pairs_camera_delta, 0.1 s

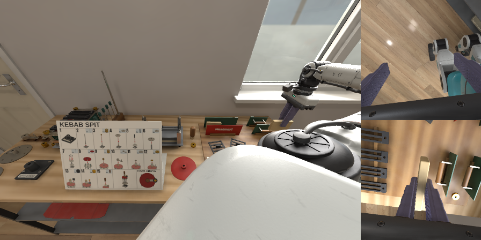R 519 15 615, 1 79 61, 1 -61 79, 15. L -312 275 -37, 0 79 61, 61 -48 62, 128. Base. Head -52 38. Camera 560, 0 -79 -61

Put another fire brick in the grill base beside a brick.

R: position x=-54 y=-9 z=+7 rotation rx=+0.0 ry=-0.2 rz=+0.3 grip=-15 | L: position x=+0 y=+0 z=+0 rotation rx=+0.1 ry=+0.0 rz=+0.0 | base forward=+0 left=+0 turn_left=+0.0
